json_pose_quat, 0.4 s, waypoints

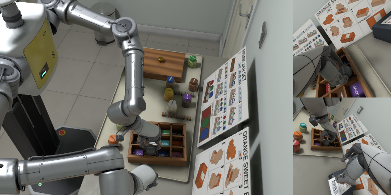R 614 -443 194, -1 0 -100, 57 82 -1, 32, tips 13 17 134, 16 84 135, 7 47 80, -11 44 72. L 615 -221 76, 4 -2 -100, -100 -8 -4, 21, tips 14 -24 134, 17 -74 135, 7 -48 67, -11 -47 60. Base. Camera 694 -827 1099, -11 64 -76, 99 16 0
{"right": {"position": [0.614, -0.443, 0.194], "rotation": [0.003, -0.300, -0.954, 0.002], "gripper": 0.032, "thumb": [0.013, 0.017, 0.134], "index": [0.016, 0.084, 0.135], "middle": [0.007, 0.047, 0.080], "ring": [-0.011, 0.044, 0.072]}, "left": {"position": [0.615, -0.221, 0.076], "rotation": [0.009, -0.735, 0.678, -0.021], "gripper": 0.021, "thumb": [0.014, -0.024, 0.134], "index": [0.017, -0.074, 0.135], "middle": [0.007, -0.048, 0.067], "ring": [-0.011, -0.047, 0.060]}, "base": [0.000, 0.000, 0.000]}

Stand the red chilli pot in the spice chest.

{"right": {"gripper": 0.031}, "left": {"position": [0.592, -0.228, 0.107], "gripper": 0.035, "thumb": [0.013, -0.015, 0.134], "index": [0.017, -0.086, 0.135], "middle": [0.007, -0.046, 0.076], "ring": [-0.011, -0.043, 0.068]}}
